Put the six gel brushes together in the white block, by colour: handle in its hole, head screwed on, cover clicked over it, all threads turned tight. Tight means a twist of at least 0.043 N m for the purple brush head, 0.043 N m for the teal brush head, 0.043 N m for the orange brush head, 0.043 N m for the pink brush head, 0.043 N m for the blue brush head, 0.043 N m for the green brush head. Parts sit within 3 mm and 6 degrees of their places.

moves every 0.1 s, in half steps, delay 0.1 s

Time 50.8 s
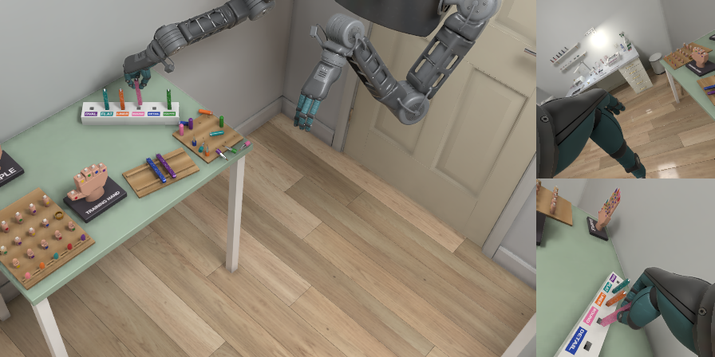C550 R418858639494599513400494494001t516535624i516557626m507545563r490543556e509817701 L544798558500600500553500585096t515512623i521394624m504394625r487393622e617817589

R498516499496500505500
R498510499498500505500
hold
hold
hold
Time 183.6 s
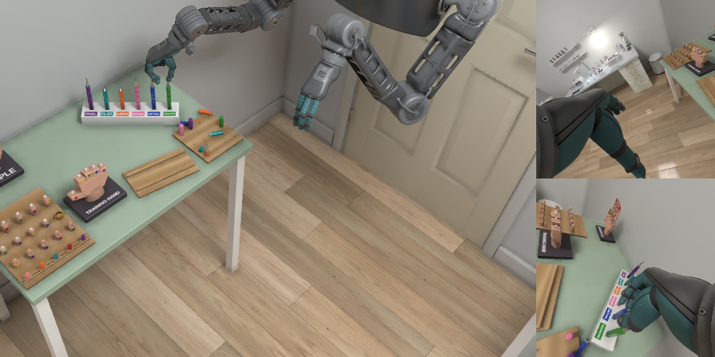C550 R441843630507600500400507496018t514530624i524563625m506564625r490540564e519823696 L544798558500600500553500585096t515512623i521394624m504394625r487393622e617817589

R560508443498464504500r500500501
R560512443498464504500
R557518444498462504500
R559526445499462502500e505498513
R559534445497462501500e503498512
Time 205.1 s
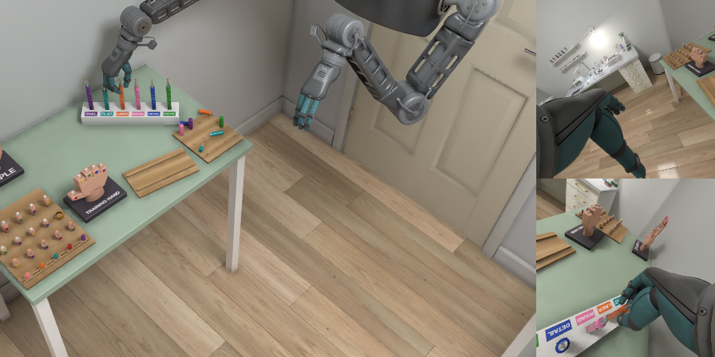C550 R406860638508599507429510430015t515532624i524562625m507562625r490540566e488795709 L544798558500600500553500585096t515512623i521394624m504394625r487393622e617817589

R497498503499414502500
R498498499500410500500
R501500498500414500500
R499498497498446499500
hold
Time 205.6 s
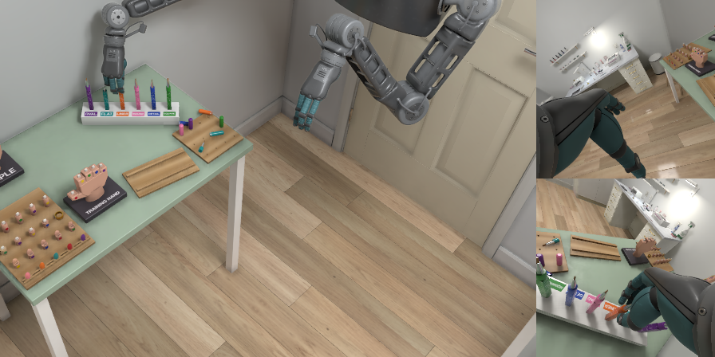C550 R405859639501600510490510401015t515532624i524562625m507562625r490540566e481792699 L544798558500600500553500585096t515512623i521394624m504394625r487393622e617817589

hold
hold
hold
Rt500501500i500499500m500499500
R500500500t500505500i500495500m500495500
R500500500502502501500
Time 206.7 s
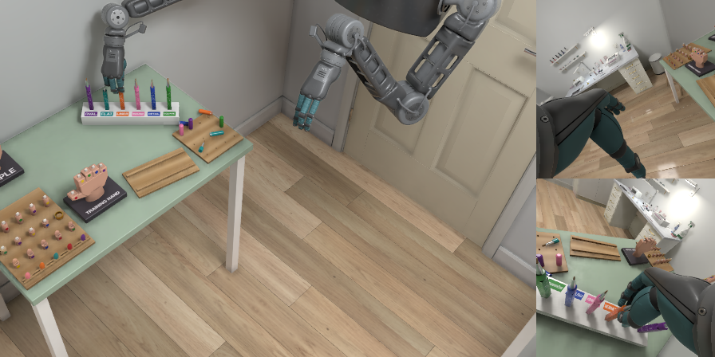C550 R405859638501600510490510401008t515535624i524558625m507559625r490540566e481792701 L543798558500600500553500585096t515512623i521394624m504394625r487393622e617817589

R501500498498600499500t501507498i499496499r500500497e564574504
R498500499498602499500t501508497i499496498m500496498e562574483
R499500502500604500500r500500497
R499500502502604501500t501509497i499496498m500495498r500500497
R497500501502606501500
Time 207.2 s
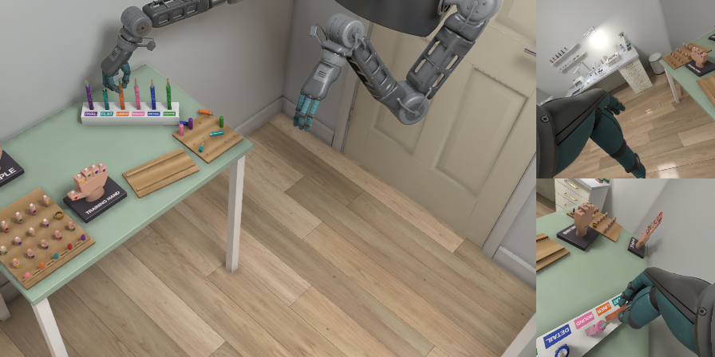C550 R405860638509599504415510449006t515537623i524558625m506558624r490540561e494806703 L544798558500600500553500585096t515512623i521394624m504394625r487393622e617817589

R499500497500606500500r500501497
R501500498500608500500
R500500500501608498500
R500498500501608498500r500501499
R501498498501608498500
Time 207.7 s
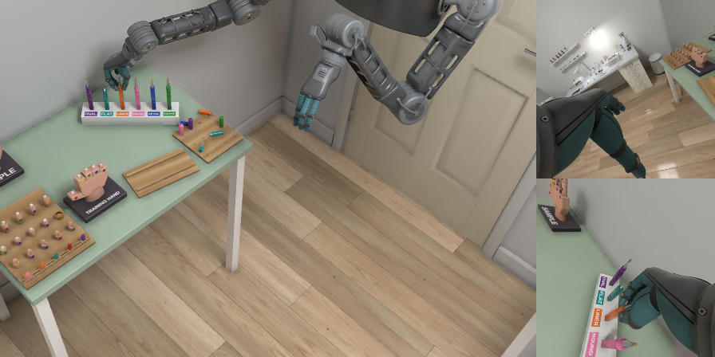C550 R405860639509599494409511540006t515537623i523558624m506558625r490541557e498813686 L544798558500600500553500585096t515512623i521394624m504394625r487393622e617817589

R501500498503608499500
R501498498503606499500t500508498r500502499
R501498498501606498500
R503498499501598498500
R501498498501586498500
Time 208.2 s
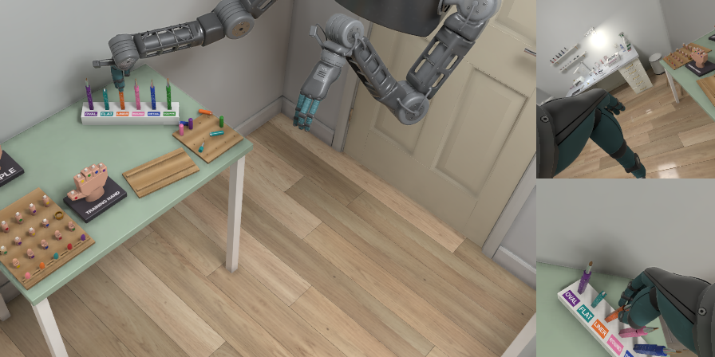C550 R405860639501599488480512597006t514537624i523558624m506558625r490543555e491806661 L544798558500600500553500585096t515512623i521394624m504394625r487393622e617817589

R500500500500576500500
R500498500500552500500i500497500
R502500501500524500500t500505498i500498500m500497499
hold
Rr500499501
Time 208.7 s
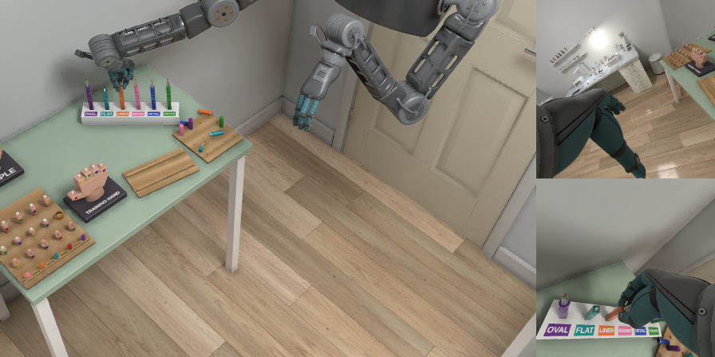C550 R405860639495599489535512593006t514537624i524558625m506558625r490544555e481788651 L543798558500600500553500585096t515512623i521394624m504394625r487393622e617817589

hold
hold
R500498500500496500500t501505499m500497499
R500498500500490500500t500502500i500499500m500499500
R498500499502464501500t500499500i500501500m500501500
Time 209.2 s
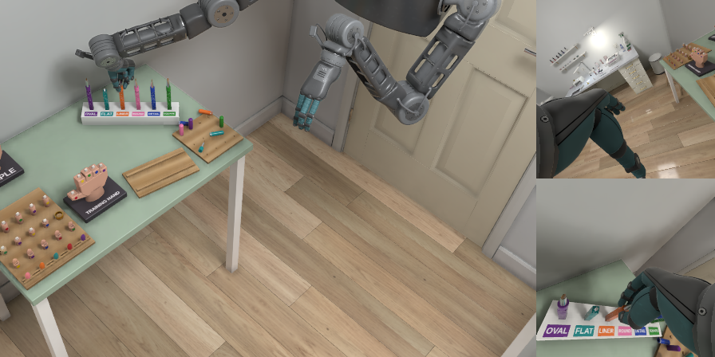C550 R405860639496599489534512593007t514536624i524557625m506559625r490543556e481789651 L543798558500600500553500585096t515512623i521394624m504394625r487393622e617817589

R498500499502438501500t500498500i500503500m500503500
R503502499500420500500
R502502501500408500500e547576571
R500500500500400500500t500499500i500501500r500499502
R498500499500396500500t501498500i500501500r500499505
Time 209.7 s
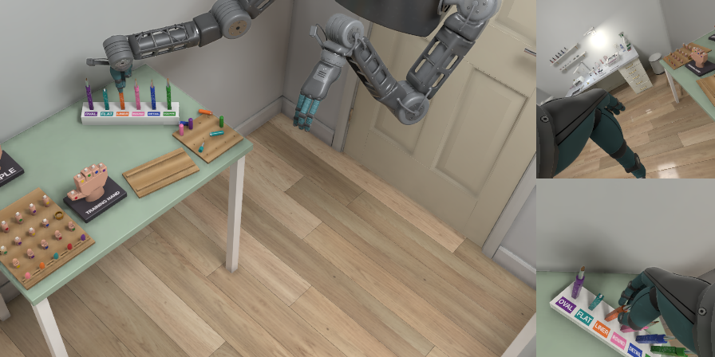C550 R405860638501599489480511597012t514534624i524560625m506561625r490543556e491806661 L544798558500600500553500585096t515512623i521394624m504394625r487393622e617817589

R498500499500396500500i500501500r500498506
R500500500500398500500r500498506
R500498500500398500500i500501500r500499505
R498498499497398501500e507496593
R497498501497398501500
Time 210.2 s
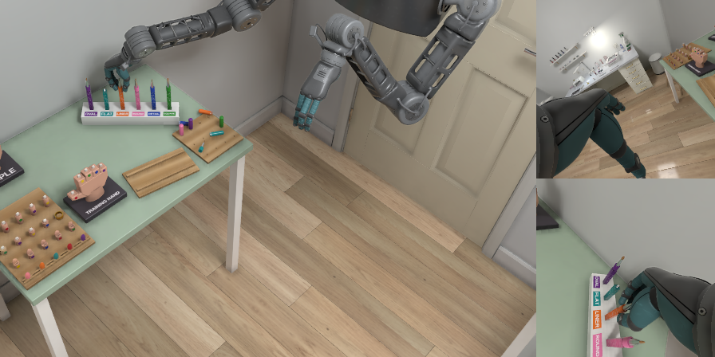C550 R405860638509599495410510542014t515532624i524561625m506562625r490540564e498814683 L544798558500600501553500585096t515512623i521394624m504394625r487393622e617817589

R497498501500398500500r500500501
R497498501500398500500
R497500501498398499500
R497500503498398499500
R497498501498400499500
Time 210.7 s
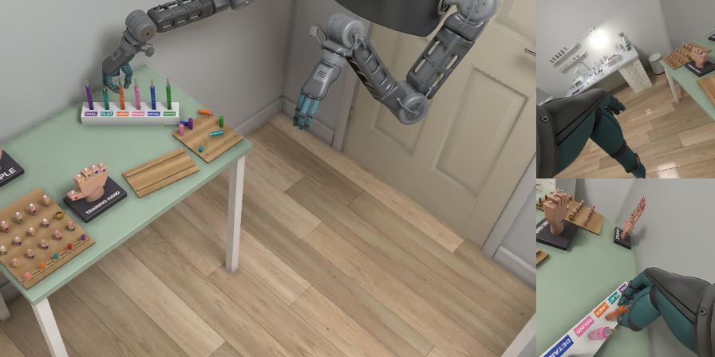C550 R406860638509599505412510454015t515532624i524562625m506562625r490540566e495807702 L544798558500600500553500585096t515512623i521394624m504394625r487393622e617817589

R496498500498402499500
R497498501498402499500
R497498501498414499500
R498496499497450501500
R498498499499482502500
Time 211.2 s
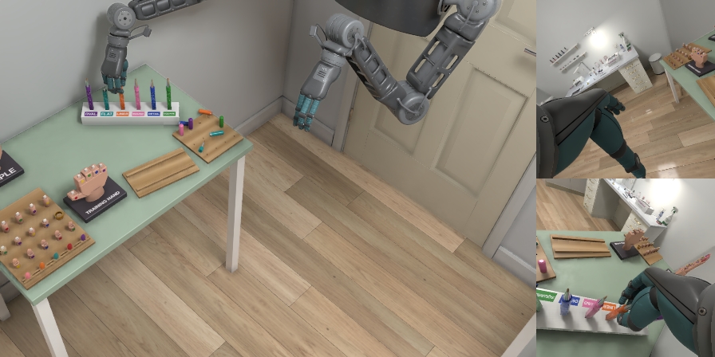C550 R405860639502600509477510403015t515532624i524562625m506562625r490540566e485798699 L543798558500600500553500585096t515512623i521394624m504394625r487393622e617817589

hold
hold
hold
R500500500e492486509
Re485472520
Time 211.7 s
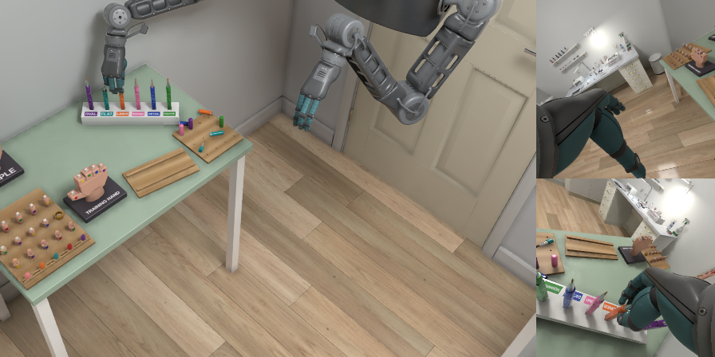C550 R405859639501600509485509402015t515532624i524562625m506562625r490540566e484797697 L543798558500600500553500585096t515512623i521394624m504394625r487393622e617817589

Re481464524
Re480464520
Re482464516
Re482466512
R499500502e485472509
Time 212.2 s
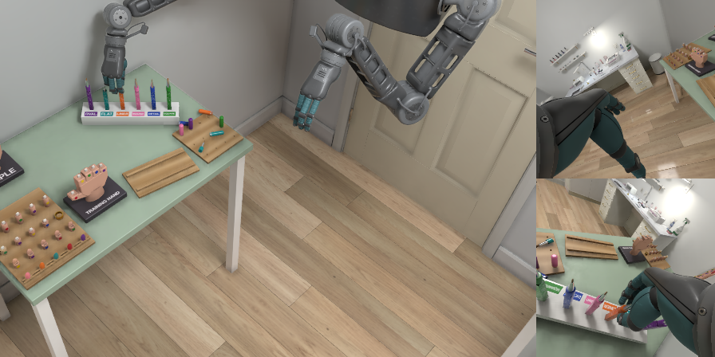C550 R405859638501600509485509402015t515532624i524562625m506562625r490540566e480789702 L543798558500600500553500585096t515512623i521394624m504394625r487393622e617817589

hold
hold
hold
R501500498500502500500t500503500i500496500m500496500
R501502498501504498500
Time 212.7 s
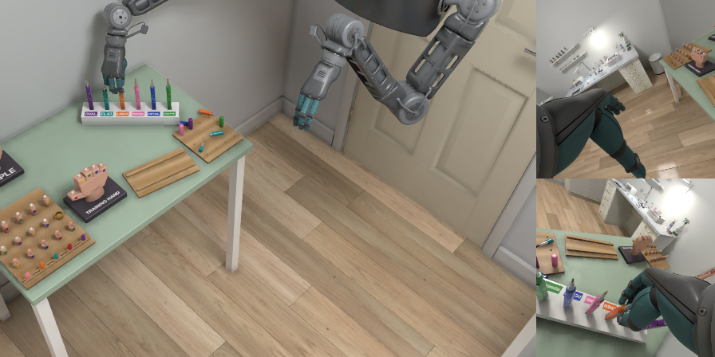C550 R405859639501600509485509402015t515532624i524562625m506562625r490540566e478785703 L544798558500600500553500585096t515512623i521394624m504394625r487393622e617817589

R500502500501506498500i500496500m500496500
R500500500500514500500t500503500i500497500
R499500502500536500500i499499499m500499499
R499502502500560500500t501507498i499498499m500497498r500500498
R500502500500572500500t501510497i499496499m500496498r500500497
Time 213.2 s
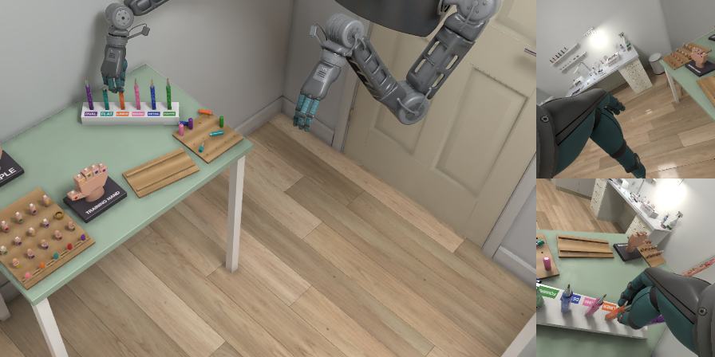C550 R405860638503600509472510404008t515535624i524558625m506558625r490540566e479784706 L543798558500600500553500585096t515512623i521394624m504394625r487393622e617817589

R503500499498576499500i499496499e513498530
R501500498498576499500i499495498m500494498r500500497e528534517
R503502499498582499500r500500497e539568500
R499500502500590500500t502509497e537570486
R498500504500598500500i499495499r500500497
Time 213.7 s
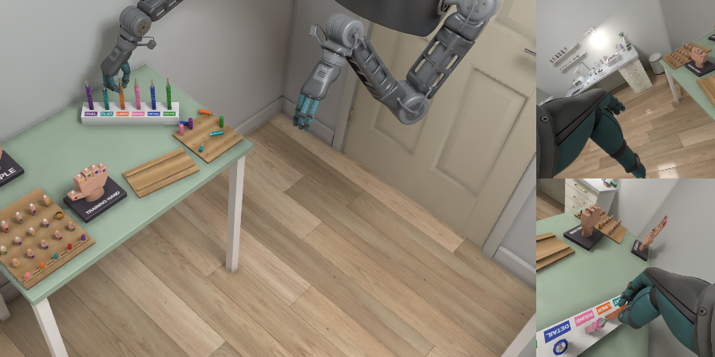C550 R405860638509600505419510442006t515536624i523557625m506558625r490540562e484788712 L543798558500600500553500585096t515512623i521394624m504394625r487393622e617817589

R497500501502602501500
R498500499502604501500t501509497r500501497
R500500500500604500500
R500500500501604498500
R500500500501604498500r500501499
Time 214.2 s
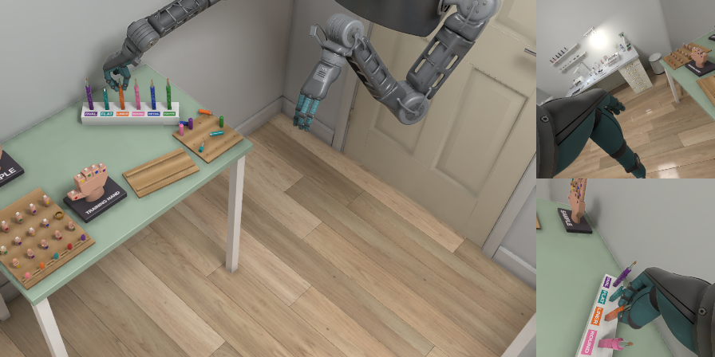C550 R405860639509599495404510527006t515536624i523557625m506557625r490541558e489801700 L544798558500600500553500585096t515512623i521394624m504394625r487393622e617817589

R501500498501602498500
R503500499503602499500e485494400
R503500499501604498500r499501499
R501498498501604498500
R503498499501596498500
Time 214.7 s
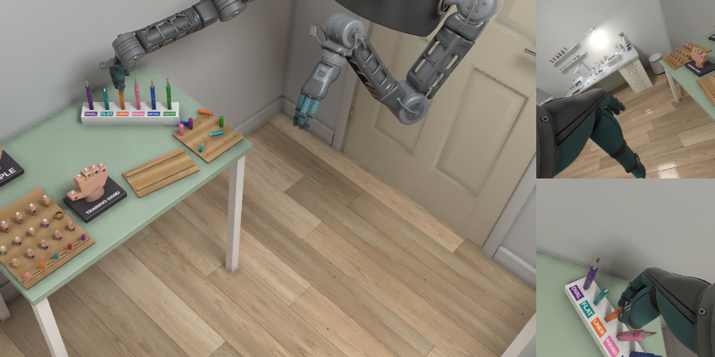C550 R405860639503599488464512593006t515536624i523557625m506557625r490542557e486803675 L543798558500600500553500585096t515512623i521394624m504394625r487393622e617817589

R501498498503582499500
R500500500502572501500
R500500500500552500500
R502500501500526500500
hold
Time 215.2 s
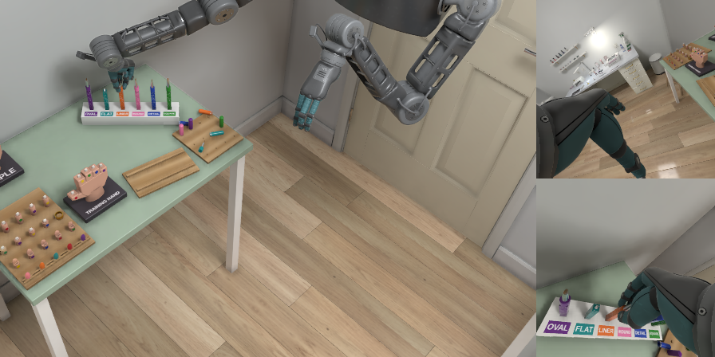C550 R405860638496599489533512594006t515536624i523557625m506557625r489543556e480788655 L543798558500600500553500585096t515512623i521394624m504394625r487393622e617817589

hold
hold
hold
R500500500500496500500t500507498i500497499m500497499
R498498499500490500500t500502500i500499500m500499500
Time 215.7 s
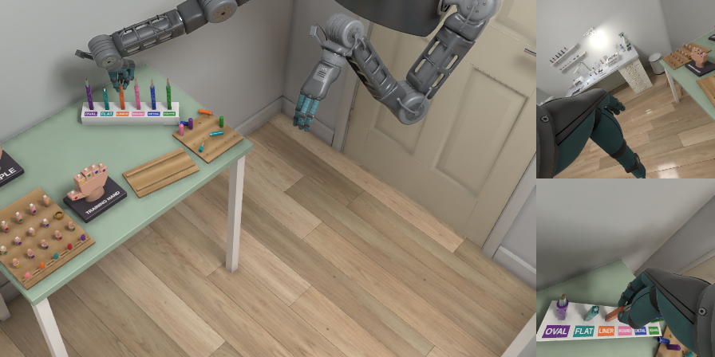C550 R405860639496599489535512593006t515536624i523557625m506557625r489543556e479787654 L543798558500600500553500585096t515512623i521394624m504394625r487393622e617817589

R498498499500466500500t500499500i500501500m500501500
R497500501500440500500t500497500i499503500m500503500
R501502503500422500500
R502502501500408500500i500502500e526556595
R501500498500396500500i500502500m500502500r500500501
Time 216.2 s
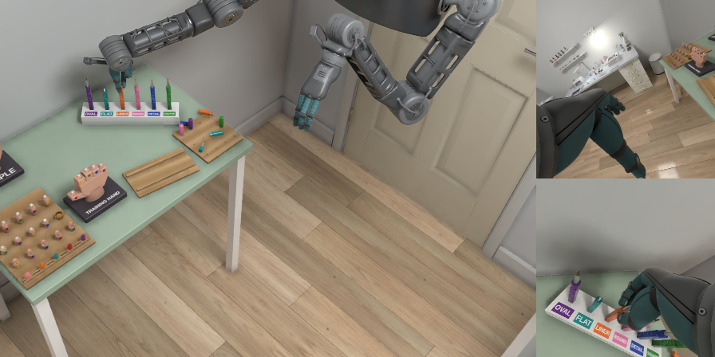C550 R405860639500599488490511599012t515533624i523560625m506560625r489543556e484798664 L544798558500600501553500585096t515512623i521394624m504394625r487393622e617817589

R500500500500390500500t500499500r500499505
R500500500500388500500i500501500r501497506
R498500499500388500500r501498507
R499498497498388499500r501499505
R498498499497388501500r500500504e498464595
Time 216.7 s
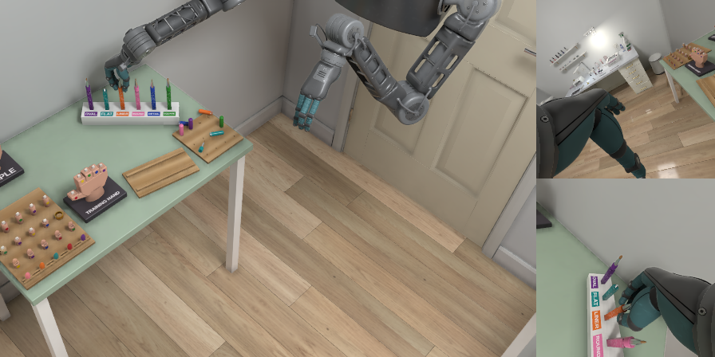C550 R405860639509599495412510546014t515532624i523562625m506562625r490540563e488804692 L544798558500600501553500585096t515512623i521394624m504394625r487393622e617817589

R498498499497390501500
R497498501498394499500
R496496498498398499500
R496496500497408501500
R496498500497416501500e477458512
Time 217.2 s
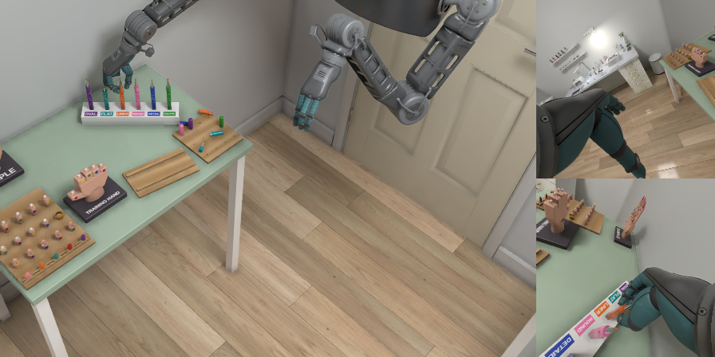C550 R406860638509599505412510454014t515532624i523562625m506562625r490540566e486793710 L543798558500600500553500585096t515512623i521394624m504394625r487393622e617817589

R495498502498420499500t500499500
R495496502498422499500
R498498499498422499500
R501502498500418500500
R501500498499410502500
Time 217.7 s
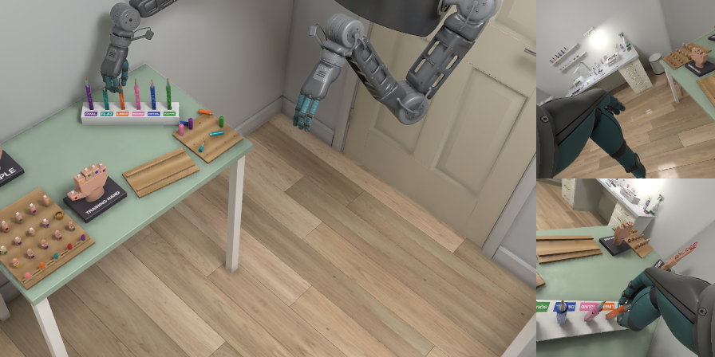C550 R405860639504600509463510408015t515531624i523562625m506562625r490540566e482788708 L543798558500600500553500585096t515512623i521394624m504394625r487393622e617817589

R498498499499410502500
R500498500500440500500
R501500498
R501502503502496501500
hold
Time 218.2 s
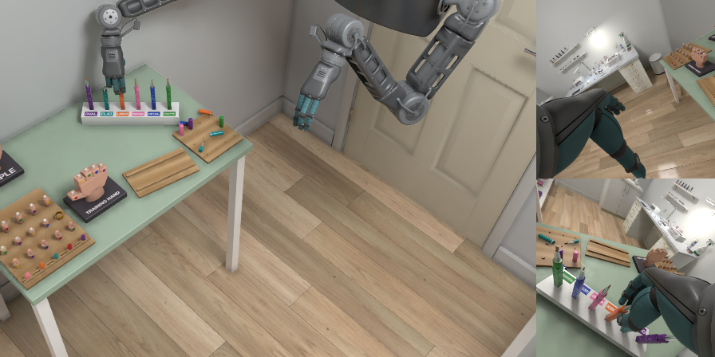C550 R405859638499600509512509401015t515531624i523562625m506562625r490540566e478789694 L543798558500600500553500585096t515512623i521394624m504394625r487393622e617817589

Rt500504500i500495500m500495500
R498500499500502500500
R500502500500504500500
R501502498500506500500t500499500i500499500m500499500
R500500500500514500500t500504499i500498499m500498499
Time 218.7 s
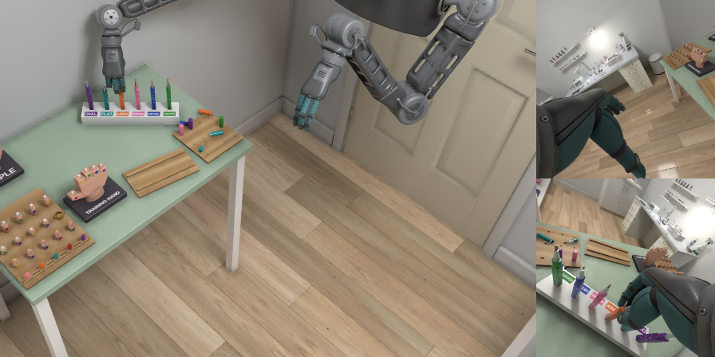C550 R405860639499600509510509401009t515534624i524558626m506558626r490540566e478789694 L543798558500600500553500585096t515512623i521394624m504394625r487393622e617817589

R500500500500546500500t501508497i499496498m500497498r500500497
R499502502500578500500t501511497i499495498m500495498
R501502503500590500500r500500497
R501500498498590499500m500495498r500500497e528512550
R502500496498590499500e543548521
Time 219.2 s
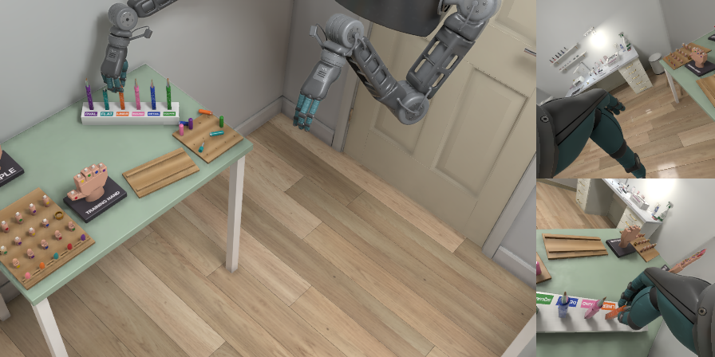C550 R405860639504599509458510410006t515536624i523557625m506557625r490540563e481789706 L543798558500600501553500585096t515512623i521394624m504394625r487393622e617817589

R501502498498594499500r500500497e556576492
R499502502500600500500r500501497e549570478
R499500502500604500500
R499500502500606500500r500501497
R500500500501608498500
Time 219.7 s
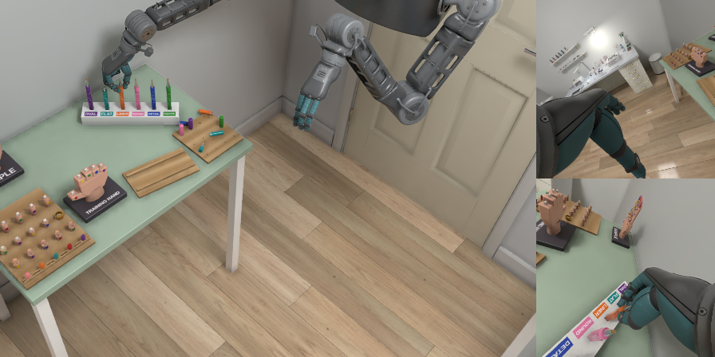C550 R405860639510600501404510473006t515535624i523557625m507557625r490541558e492803705 L543798558500600500553500585096t515512623i521394624m504394625r487393622e617817589

R501502498501608498500
R501500498501608498500r500501499
R500500500501608498500
R500500500501608498500
R501500498503608499500
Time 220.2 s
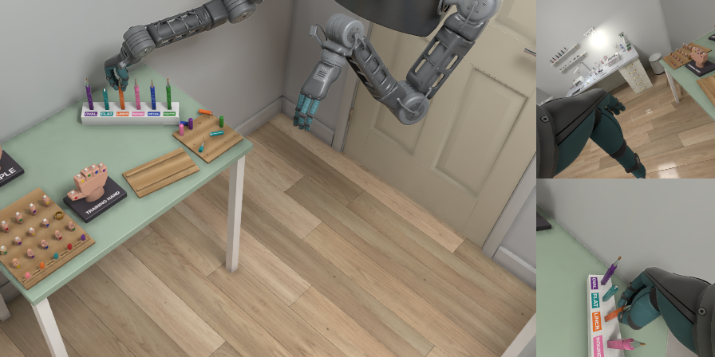C550 R405860639507599491423511563006t515535624i523557625m507557625r490542556e494810686 L544798558500600500553500585096t515512623i521394624m504394625r487393622e617817589

R503500497503608499500
R503500497501606498500
R503500497501602498500
R503498499501592498500
R503498497501558498500
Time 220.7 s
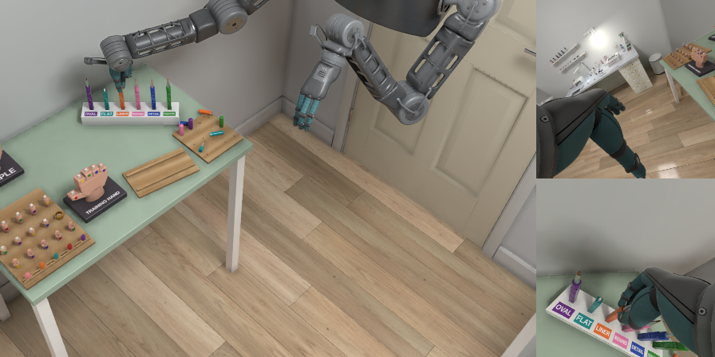C550 R405860639498599488505512599006t515535624i523556625m507557625r490543556e487801660 L543798558500600500553500585096t515512623i521394624m504394625r487393622e617817589

R503500499500524500500
R502500501500504500500
hold
Rt502508498r500501500
R498500499500498500500t501504499i500498500m500498499
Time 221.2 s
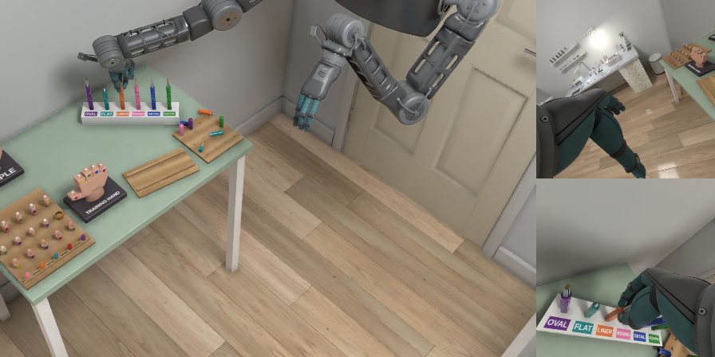C550 R405860639497599489523512597006t515535624i523556625m507557625r490543556e483794655 L544798558500600500553500585096t515512623i521394624m504394625r487393622e617817589

R498500499500494500500t500499500i500501500m500501500r500499500
R498500499500466500500t500497500i500503500m500503500r500499500
R500500500500428500500e537568560
R504502502500404500500
R502502501500396500500i500502500m500502500r500500502
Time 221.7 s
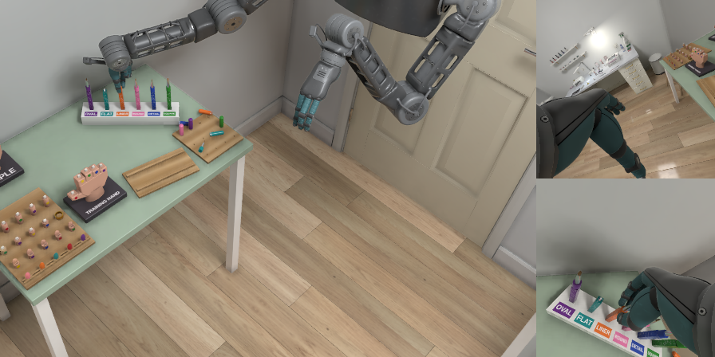C550 R405860639501599489489511599012t515533624i524559625m507560625r490542556e487800660 L543798558500600500553500585096t515512623i521394624m504394625r487393622e617817589

R498498499500396500500i500502500m500502500r500499505
R499498497500398500500r500499505
R500500500499398502500r500499506e517510601
R500502500499398502500i500501500r500499505
R500500500500398500500r500499504
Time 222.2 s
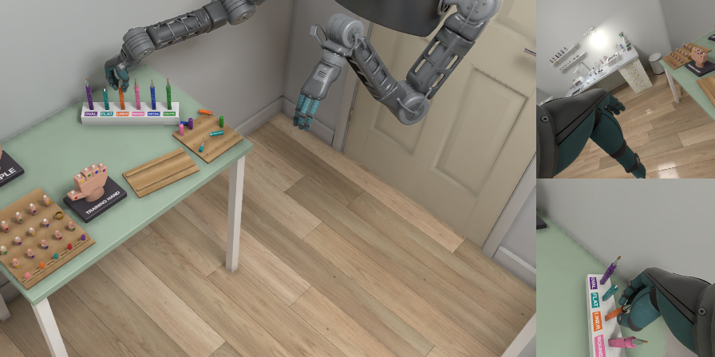C550 R405860638508599494414510551014t515532624i524561625m507562625r490541562e494810684 L544798558500600501553500585096t515512623i521394624m504394625r487393622e617817589

R498498499498398499500
R498498499498398499500r500500501
R497498501498398499500
R497498501498400499500
R497498503498404499500
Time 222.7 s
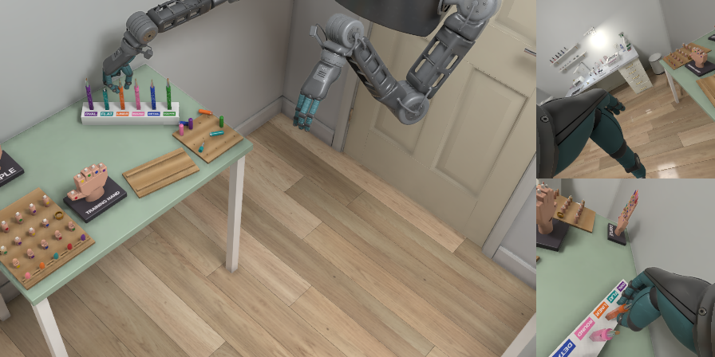C550 R406860638510599504408510463015t515532624i524562625m507562625r490540566e493804704 L544798558500600501553500585096t515512623i521394624m504394625r487393622e617817589

R497500501497408501500
R497500501497410501500e466464494
R497498501500410500500
R497498503500406500500
R498498499500412500500
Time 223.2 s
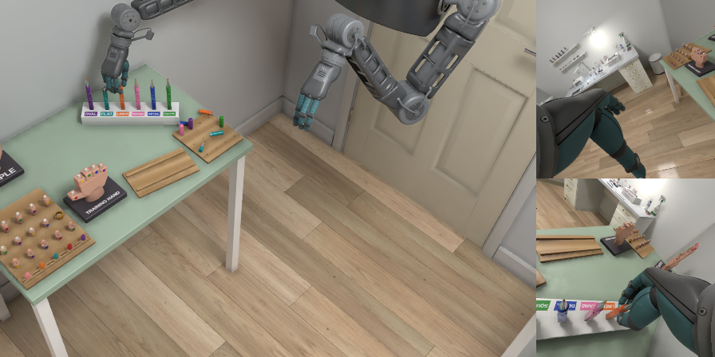C550 R405860639503600509465510407015t515532624i524562625m507562625r490540566e485795705 L543798558500600500553500585096t515512623i521394624m504394625r487393622e617817589

R502498496498444499500
R501498498500478500500
hold
hold
R498500499500502500500t500503500i500496500m500495500
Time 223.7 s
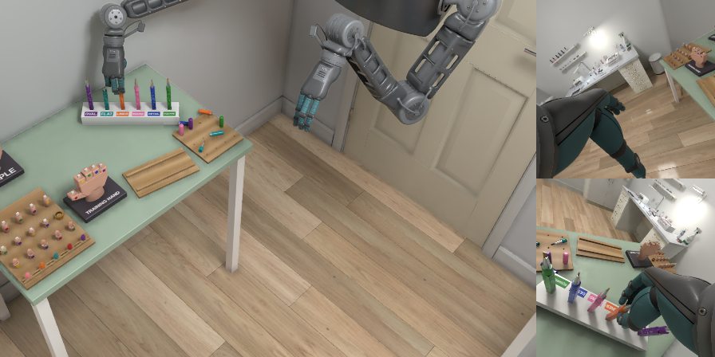C550 R405860639500600509498509400015t515532624i524562625m507562625r490540566e481793696 L544798558500600500553500585096t515512623i521394624m504394625r487393622e617817589

R498502499500504500500
R500502500500508500500t500503500i500496500
R500502500500516500500t500499500i500499500m499500500
R500502500500544500500t500503499m500499499
R500502500500576500500t500504499m500498499r500500497e533522549
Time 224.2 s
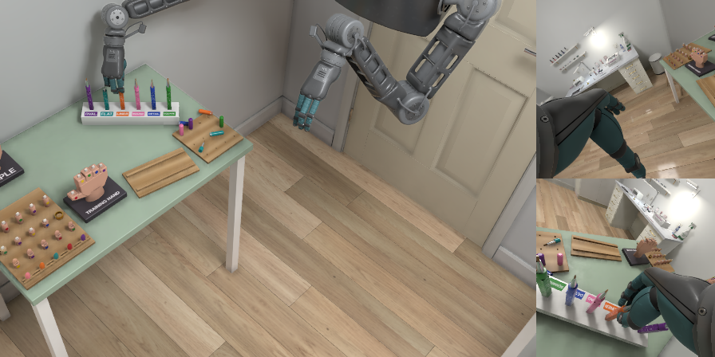C550 R405860638501600509488509401010t515533624i524558625m506558625r490540566e482793698 L543798558500600500553500585096t515512623i521394624m504394625r487393622e617817589

R503502499500594500500i500499499e552550531
R501500498498602499500t501504499i499498499m500497499r500500497e563572501
R500500500498604499500t501505499i499497499r500500497e557564486
R499500502500604500500t501506498i499497499m499496498
R497500501502604501500t501507498i499496499r500500497
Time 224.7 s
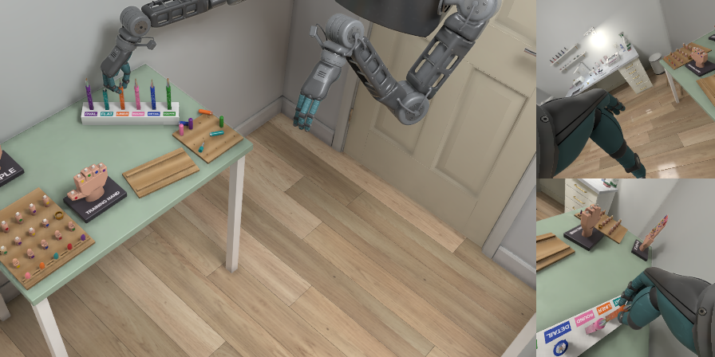C550 R405860638509600504418510444008t515536624i523558625m507558625r490540561e493805702 L544798558500600500553500585096t515512623i521394624m504394625r487393622e617817589

R498500499500604500500t502508497m500496498r500501497
R499500497500602500500
R500500500500602500500i499495499m500496499r500501497
R500500500503604499500t501508498i499494498r500501498
R501498498503604499500
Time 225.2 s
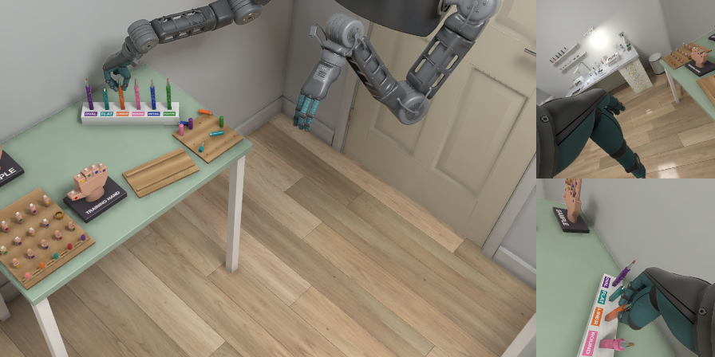C550 R405860639509599494405510531006t515536623i523558625m506557625r490542557e499814689 L544798558500600500553500585096t515512623i521394624m504394625r487393622e617817589

R501498498501602498500
R501500498501602498500m500496498r500501499
R501500498501604498500
R502498496501602498500
R503498499501598498500
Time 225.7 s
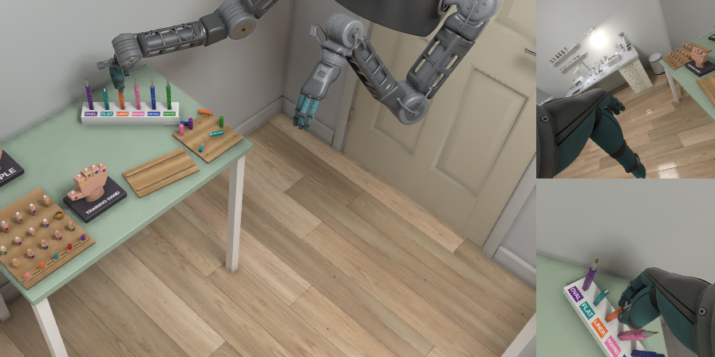C550 R405860639502599488468512594006t514536624i523557625m506556625r490543556e494809665 L543798558500600500553500585096t515512623i521394624m504394625r487393622e617817589

R502498501501594498500
R500498500502568501500i500497499
R500498500502532501500t504506499i500499500m500497499
R502500501t505506499
Rt506506498
